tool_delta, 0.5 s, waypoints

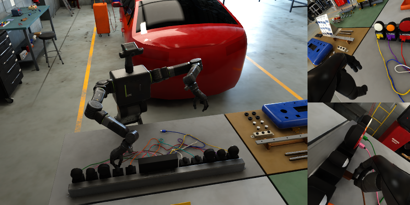R -264 1139 1024, -1 99 -13, -99 -3 -16, 0, tips 14 41 124, 25 55 125, 6 55 125, -10 41 58, -22 41 53. L 297 975 1394, -7 99 -12, -89 -1 45, 44, tips 16 -17 124, 24 -76 125, 6 -76 125, -10 -40 66, -22 -39 60. Base. Camera 1191, -2 55 84, 100 3 0

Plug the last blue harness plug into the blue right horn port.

R503499500500501500545t502476500i498522500m500522500r500499507l500499505 L500499500500500500499t500500500i500500500m500499500r500500500l500499500 B500500500
